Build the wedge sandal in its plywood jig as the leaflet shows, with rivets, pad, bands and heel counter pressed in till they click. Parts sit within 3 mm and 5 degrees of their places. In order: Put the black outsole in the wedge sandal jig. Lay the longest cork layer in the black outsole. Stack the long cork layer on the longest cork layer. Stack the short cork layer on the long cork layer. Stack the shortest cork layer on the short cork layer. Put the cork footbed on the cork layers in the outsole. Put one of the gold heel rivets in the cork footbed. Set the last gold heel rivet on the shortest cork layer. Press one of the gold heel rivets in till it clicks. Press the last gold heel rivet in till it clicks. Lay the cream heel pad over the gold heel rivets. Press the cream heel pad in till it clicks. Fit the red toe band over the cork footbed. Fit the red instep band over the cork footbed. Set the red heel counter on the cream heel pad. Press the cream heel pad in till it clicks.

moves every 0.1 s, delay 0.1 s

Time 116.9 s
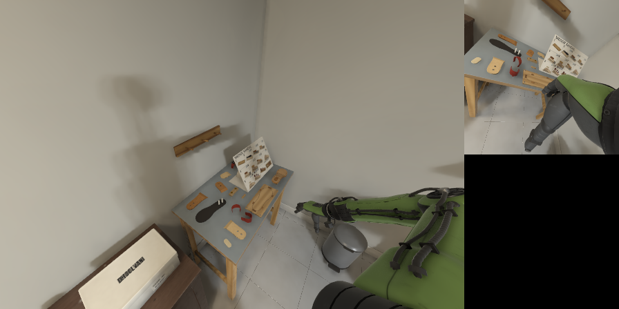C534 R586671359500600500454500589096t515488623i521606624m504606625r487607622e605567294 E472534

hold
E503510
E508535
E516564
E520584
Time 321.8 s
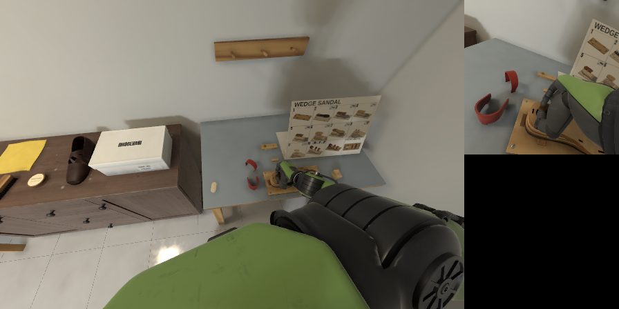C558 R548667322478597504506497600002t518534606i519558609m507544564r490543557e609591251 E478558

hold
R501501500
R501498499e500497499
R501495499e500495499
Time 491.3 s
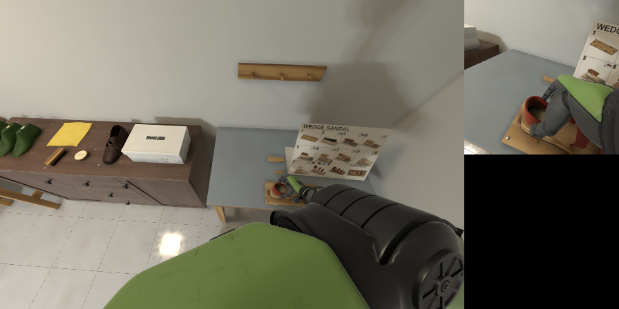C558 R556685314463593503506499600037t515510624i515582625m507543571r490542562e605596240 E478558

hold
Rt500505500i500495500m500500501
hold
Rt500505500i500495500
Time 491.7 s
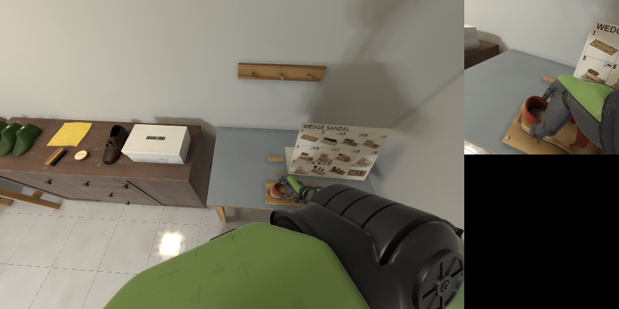C558 R556685314463593503506499600036t515511624i515581625m507543574r490541566e605596240 E478558

Rt500504500i500495500
Rt500499500i500500501
Rt500512499i501488499m500500499r500500499
Rt502525495i503476494m500500497r500500497
Rt503534491i504467490
Rm500500497r500500497
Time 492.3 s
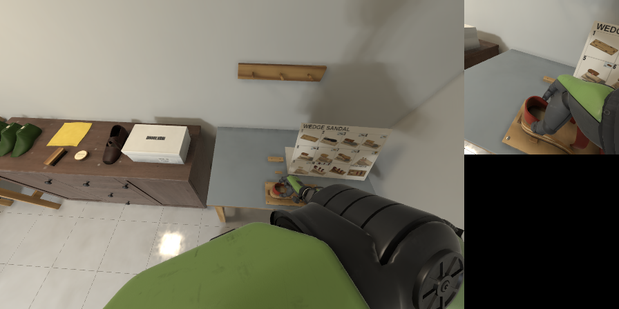C558 R556685314463593503506499600028t515516624i515576625m507543573r490541565e605596240 E478558

Rt503536489i504466489m500500497r500500497
Rm500500497r500500497
Rm500500497r500500497
hold
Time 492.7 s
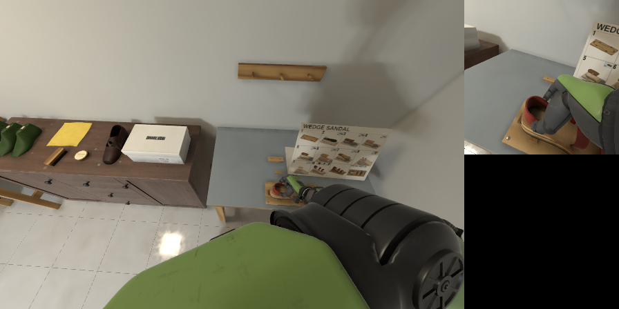C558 R556685314463593503506499600027t515517624i514575625m507543569r490541561e605596240 E478558

Ri506466489m500500497r500501497
R500504499
R500507499501501500500t502534490m500500497
R500509499m500501498r500501499
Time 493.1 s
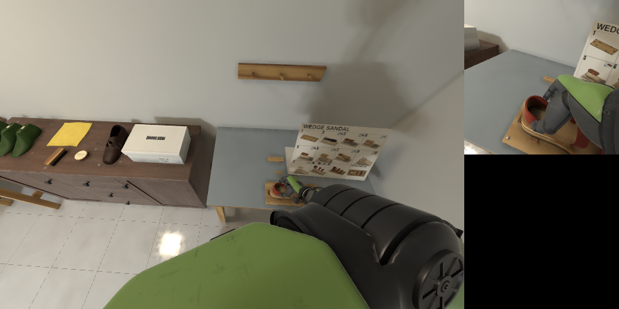C558 R556686314463593503506499600027t516518624i515576625m507543565r490542557e605596240 E478558

R501510499
R502510499500500499500
R501509499
hold
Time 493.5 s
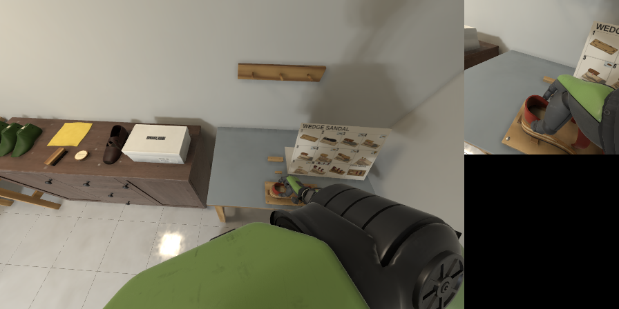C558 R556686315463593505506497600028t516517624i515575625m507544563r490542556e604598240 E478558

R501508498
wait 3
R500505500t501518497i502482497
R500502501500500500500t501500500i500499500
R500502501t500499500i500501500
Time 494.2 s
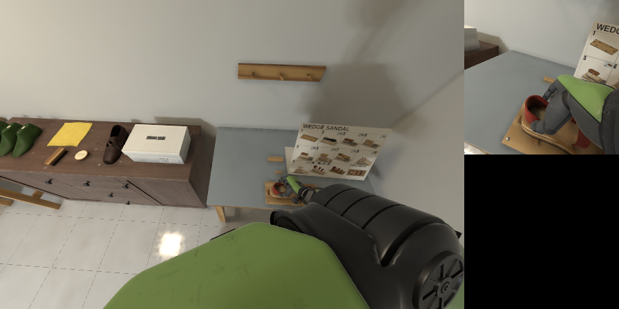C558 R556686315463593505506497600028t516517624i515575625m507544563r490542556e604598240 E478558

R499502501t500499500i500503500
Rt500498500i500504500
Rt500494500i500508500m500499503r500499502
Rt500493500i500507500m500500506r500499505
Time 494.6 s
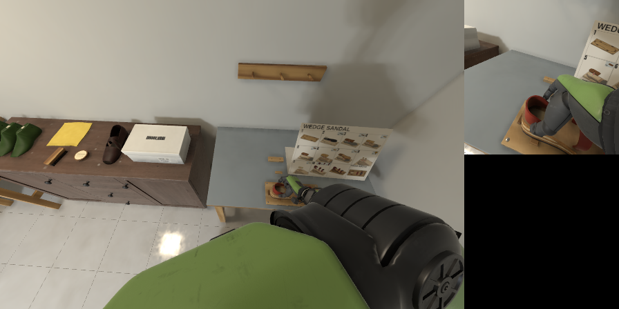C558 R556687315463593505506497600034t516512624i515578625m507544563r490542556e604598239 E478558

R500500500t499496500m500500506r500498506
Rt499500500m500500506r500499506
Rm500500505r500499504
R500498500499500500500r500500503
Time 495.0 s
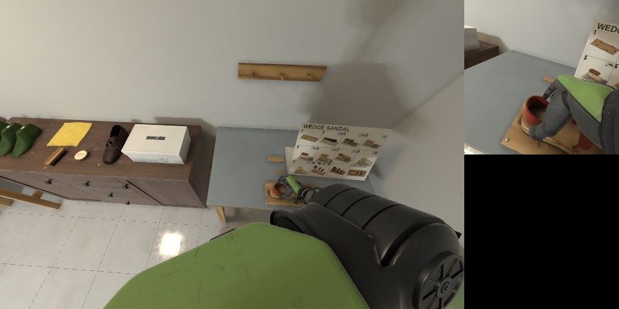C558 R556687315463593505506497600042t515507624i515585625m507544570r490540563e603598239 E478558

R502488501497499499500
R503479502495498499500m500500501
R500475502494498499500
R497478501494499499500
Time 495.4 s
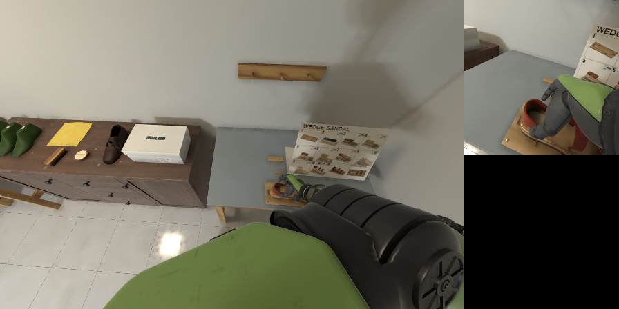C558 R556682315464593501505501600041t515508624i515585625m507544574r490540566e608592244 E478558

R497486499496499499500
hold
hold
R500500500
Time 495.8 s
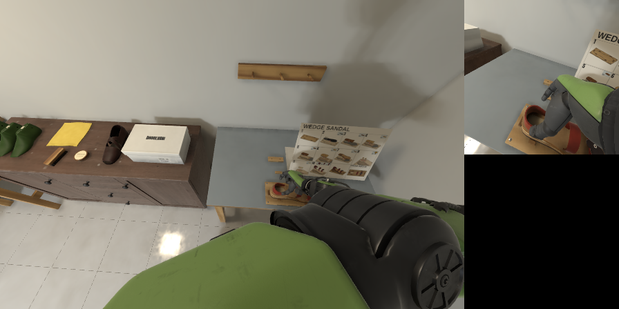C558 R556676315465593495503507600041t515508624i515585625m507544574r490540566e613583252 E478558

Ri500501500
Rt515508501i501510499m499500505r500500501
Rt543531494i503528494m498510532r500499516
Rt553554478i507542485m497553551r497525548
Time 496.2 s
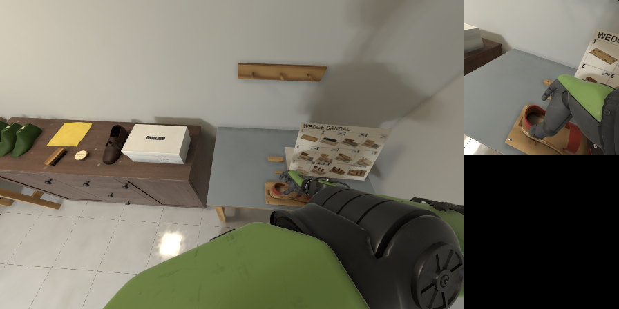C558 R556676315465593495503507600041t519510625i515588625m506544575r490540566e613583252 E478558

Rt535569461i509541477m498597527r493577546
Rt501565456i508527481m500595491r493597514
Rt485542470i505513488r496571485
Rt491516488m501511492
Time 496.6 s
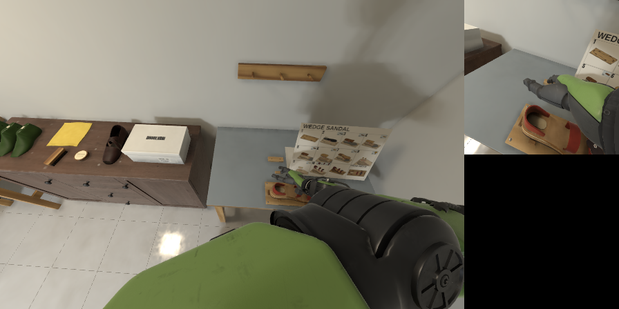C558 R556676315465593495503506600038t573584587i525637603m503636617r484612619e613583252 E478558

Rt497500501i497490509m500494505r500509492
Rt497486510i491462525m499453521r501481512
Rt487473513i491428527m500411501r504433515
Rt475462507i496421512m502410463r506406482
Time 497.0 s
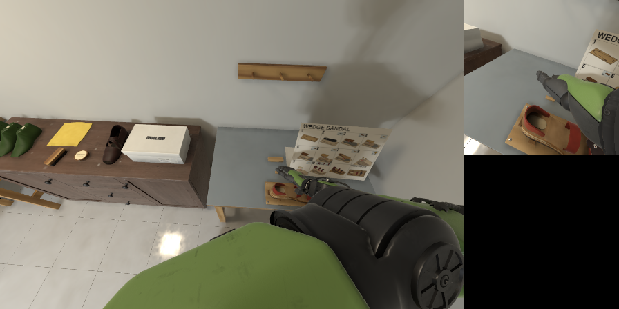C558 R556676315465593495503506600019t560596581i522627612m504633618r483636606e613583252 E478558

Rt466458494i499449500m503448453r506429453
Rt477472493i500481497r503471456
Rt488486495i500496499
Rt496497498m500500494r500499493
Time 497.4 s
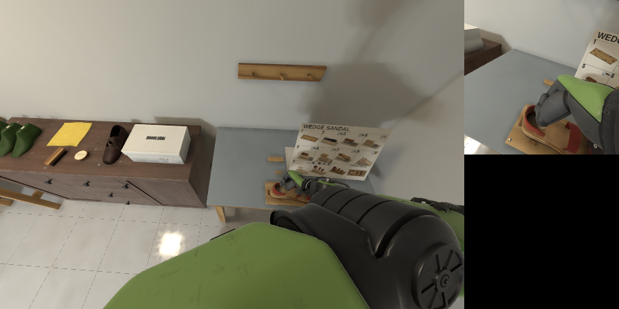C558 R556676315465593495503506600000t527550583i516553626m506544580r490540575e613583252 E478558

R500502500500500501500t499498499r500501495
R504510498501502505500t498498499i500498499
R507519496502504508500t498498499i500498499
R505520496504503506500i500498499
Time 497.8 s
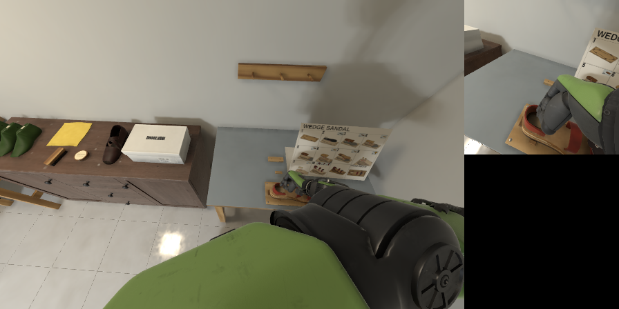C558 R556677315462592496504506600000t523545581i517550625m506544574r490540566e612585250 E478558

R501518498504502502500i500497499
R499514499503503499500
R499511500
R499506500
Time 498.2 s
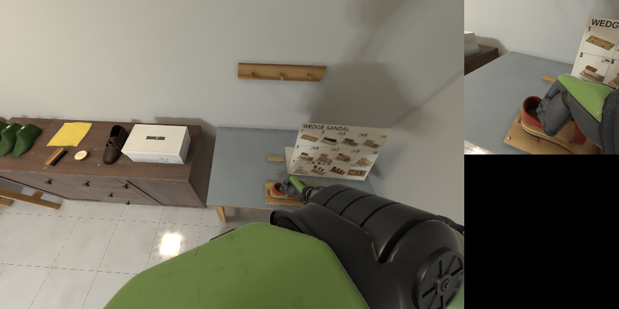C558 R557685314457590503509501600000t521544580i517547624m506544574r490541566e606594241 E478558

R500502500500501500500
R500500500
hold
hold
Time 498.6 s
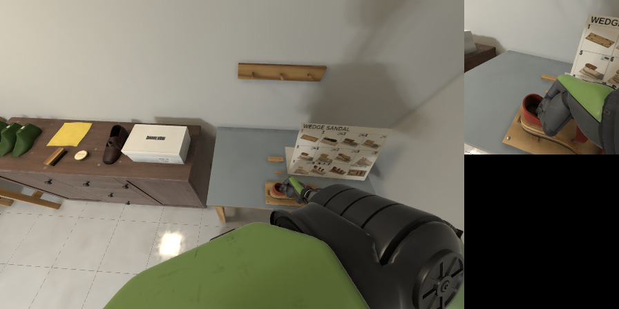C558 R557687314458591504510501599000t521544580i517546624m506544574r490541566e605596240 E478558

hold
R500503500
R500506499501500500500
R500507499
R500506499501501499500
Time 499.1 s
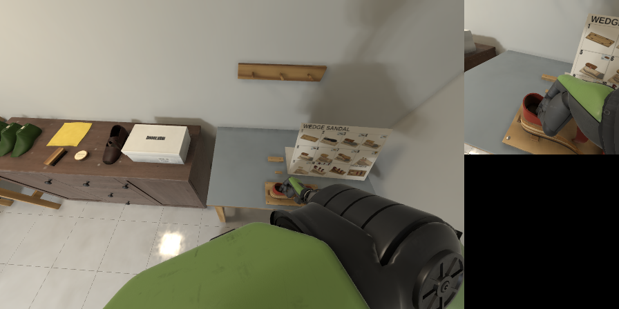C558 R557688314458591505510500599000t521544580i518545623m506544574r490541566e604598239 E478558

R500506498i500502501
hold
Ri499504502
Ri499505502
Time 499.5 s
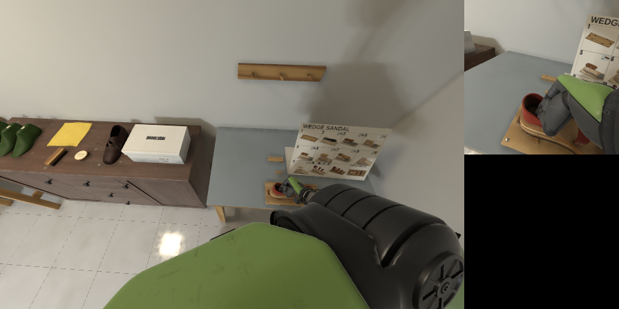C558 R557688315458591506511499599000t521544580i518542622m506544574r490541566e603599239 E478558

Ri499507503
Ri499508503
Ri498509503
Ri498510503
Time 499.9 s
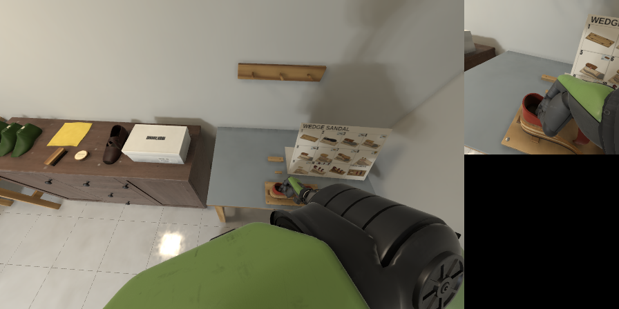C558 R557688315458591506511499599000t521544580i518542623m506544574r490541566e603599239 E478558

hold
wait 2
Ri498510503
Ri498511503
Ri498512504
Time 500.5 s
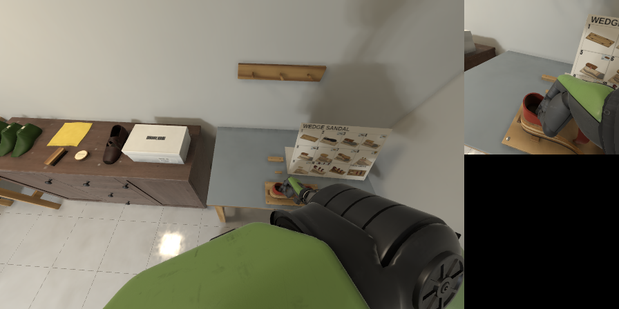C558 R557688315458591506511499599000t521543580i518543623m506544574r490541566e603599239 E478558

hold
Ri498513504
R501505498i497516504
Ri497517505
Ri497518505
hold
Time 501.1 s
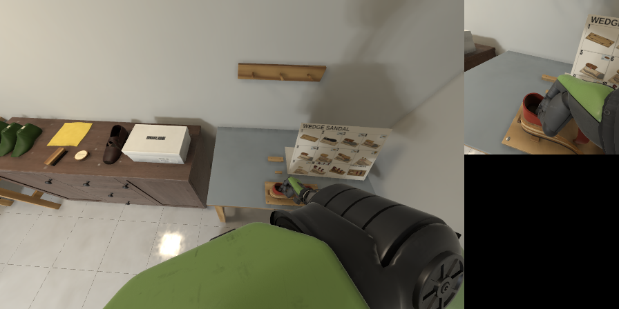C558 R557688315458591506511499599000t521544580i518544623m506544574r490541566e603599239 E478558

Ri497519505
Ri497517504
hold
Ri497519505
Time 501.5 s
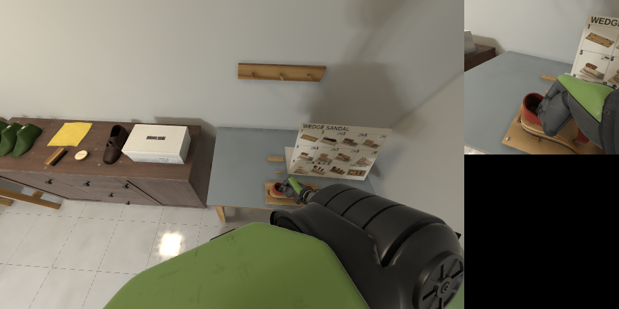C558 R557688315458591506511499599000t521544580i518544623m506544574r490541566e603599239 E478558

Ri497520505
Ri496521505
Ri497520505
hold
hold
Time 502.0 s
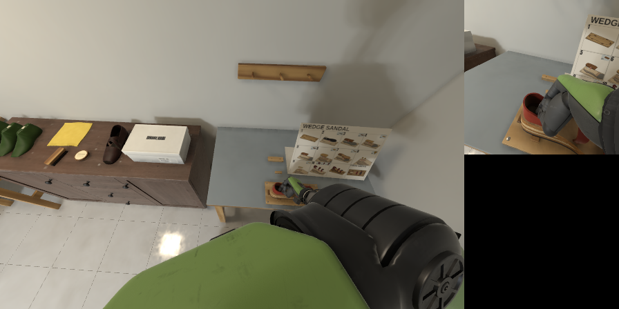C558 R557688315458591506511499599000t521544580i518545623m506544574r490541566e603599240 E478558

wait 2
Ri497520505
Ri496521505
hold
Ri497520505
hold
Ri497519504
hold
Ri497520505
Ri497518505
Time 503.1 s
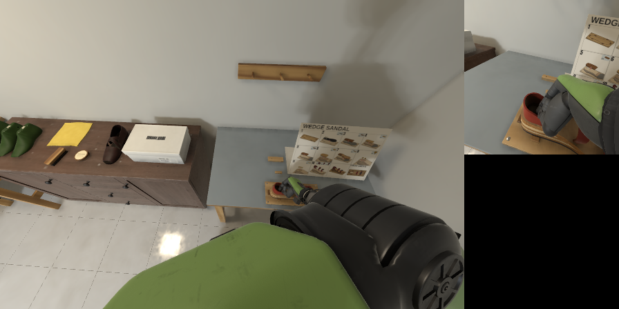C558 R557688315458591506511499599000t521544580i518546623m506544574r490541566e603599239 E478558

Ri497516505
Ri497515505
hold
Ri498513504
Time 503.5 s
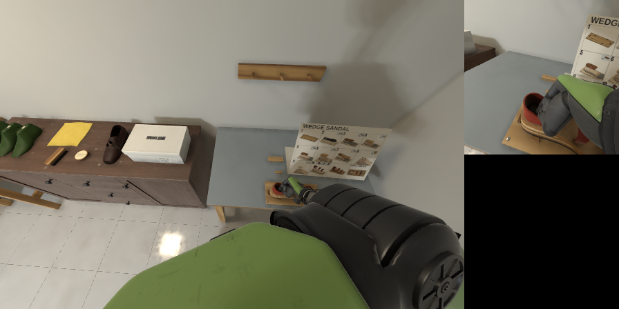C558 R557688315458591506511499599000t521544580i518545623m506544574r490541566e603599239 E478558

Ri498511503
Ri498510503
Ri498511504
Ri498511504
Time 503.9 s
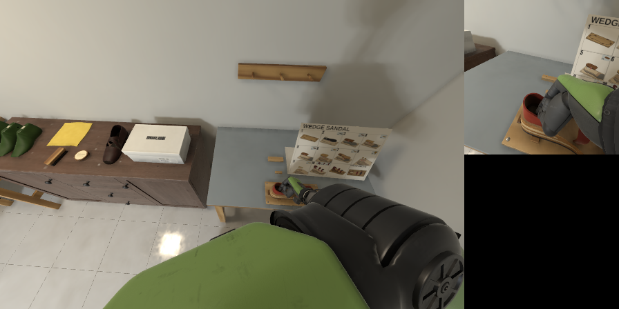C558 R557688315458591506511499599000t521544580i518545623m506544574r490541566e603599239 E478558

Ri498510503
Ri499507503
Ri499508503
hold
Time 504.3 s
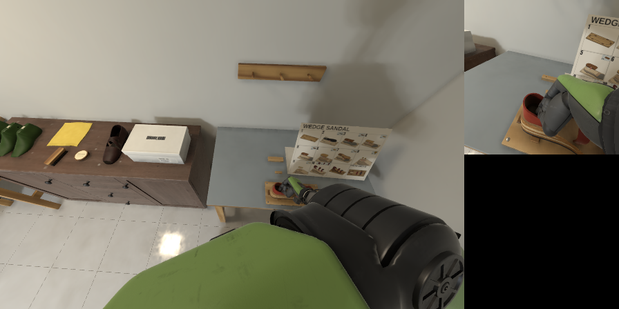C558 R557688315458591506511499599000t521544580i518544623m506544574r490541566e603599239 E478558

R504495499497500499500i499506502
R507483502494500497500
R507470505491500494500
R506463503488502491500i500497499
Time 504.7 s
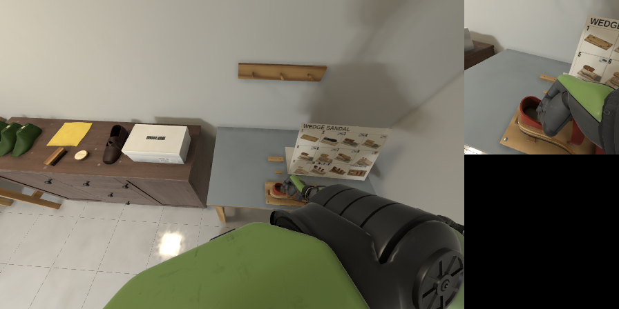C558 R559683315461592501511504599000t521544580i517549625m506544574r490541566e607594242 E478558

R509468499488505487500
R518478496491509482500i501497499
R526484495494511479500
R531485495498512478500i500499500
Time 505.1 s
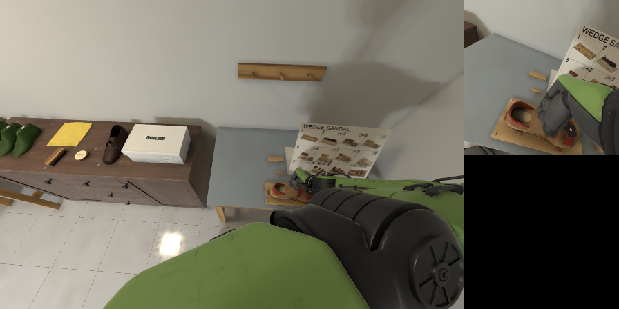C558 R566672314481598489523515596000t521544580i518546624m506544574r490541566e615572265 E478558

R529485497500510480500e496479532
R523486498501507484500i499500500e494482529
R514491499501504490500i500502501e496489519
R507496499e498496508
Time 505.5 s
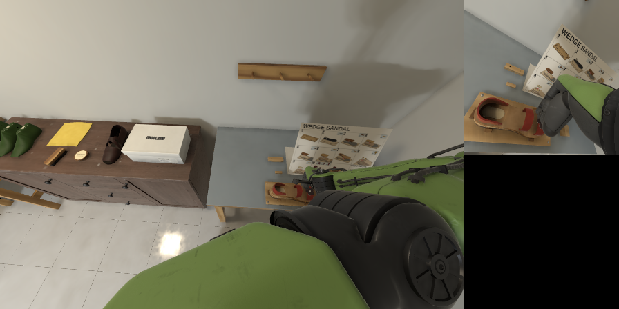C558 R577665313505599490538507592000t521544580i518546624m506544574r490541566e614562278 E478558

Re499499503
R501500499e500500501
Re500501501
Re500501500
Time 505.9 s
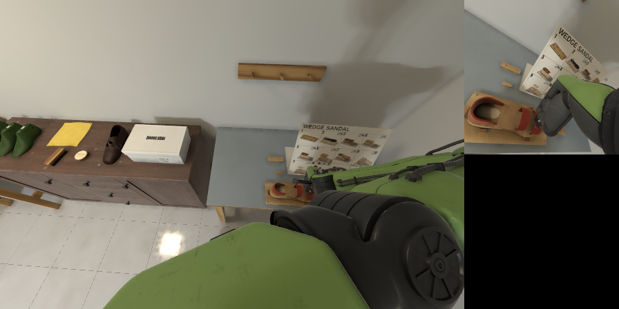C558 R578665313507599490539506592000t521544580i518548625m506544574r490541566e613561280 E478558

Re500501500
Re500501500
Re500501500
Re500501500
Re500501500
Re500501500
hold
Rt500500504i499505501m500500502
Rt498496522i499521504m499502515r500498508
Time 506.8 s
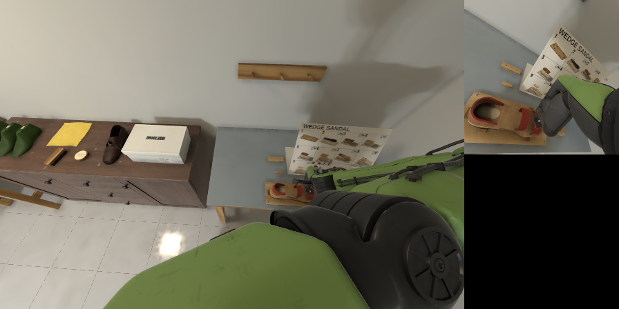C558 R578665313507599490539506592000t521544580i518548625m506544574r490541566e613561280 E478558

Rt496476541i500540504m498516537r499505532
Rt495452537i502546499m498549546r497536552
Rt496450518i505535495m499557531r499564543
Rm500538511r498558519
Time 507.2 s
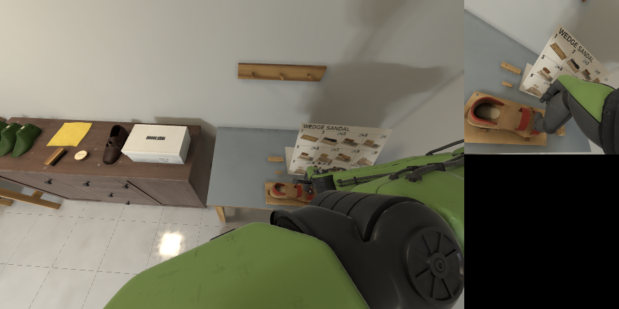C558 R578665313507599490539506592039t517521622i517587628m504562615r489548603e613561280 E478558

Rt499487497m500519500
Rr500510498
Rt500498500
hold
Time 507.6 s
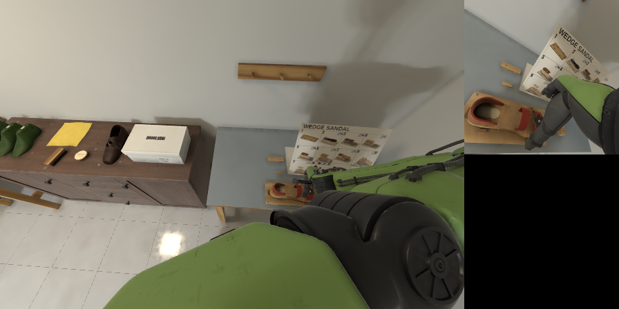C558 R578665313507599490539506592096t515489623i521602625m504605625r488605622e613561280 E478558

hold
hold
hold
hold
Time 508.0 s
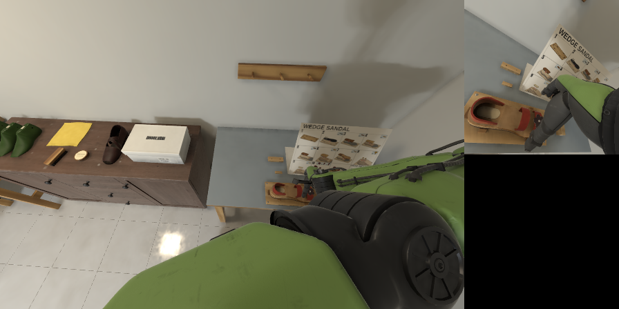C558 R578665313507599490539506592096t515488623i521602625m504606625r488606621e613561280 E478558

hold
hold
hold
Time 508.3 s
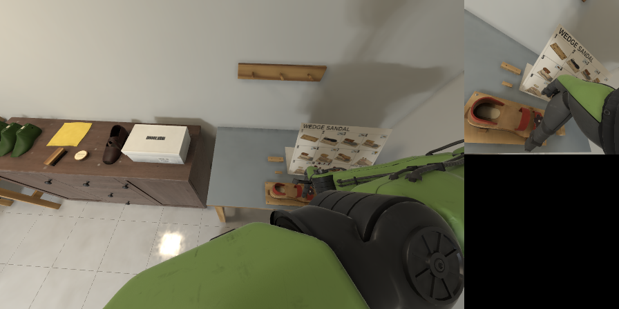C558 R578665313507599490539506592096t515488623i521602625m504606625r488606621e613561280 E478558

hold
hold
hold
hold
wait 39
done
